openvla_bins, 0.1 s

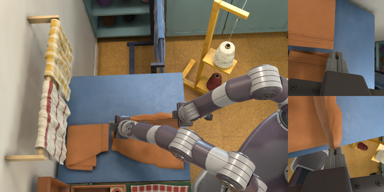R 148 88 1339, -11 17 98, -5 -99 16, 5. L -141 127 1411, -50 -3 87, 6 -100 0, 5. Base. Camera 2246, -5 -40 -91

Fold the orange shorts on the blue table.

128 126 130 126 128 128 12 128 128 128 128 128 128 12 128 128 128
